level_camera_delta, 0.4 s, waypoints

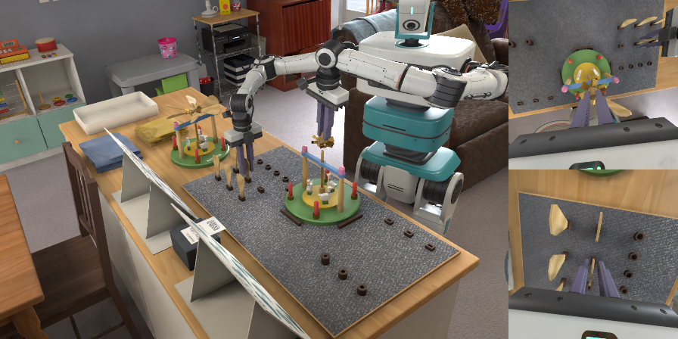R -89 822 1358, 0 100 0, 83 0 56, 22. L 168 611 1189, -3 99 16, -56 -14 82, 15. Base. Camera 889, -4 52 85, 100 7 0

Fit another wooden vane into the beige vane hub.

R500500500500501500478 L500500501500500500486 B500500500
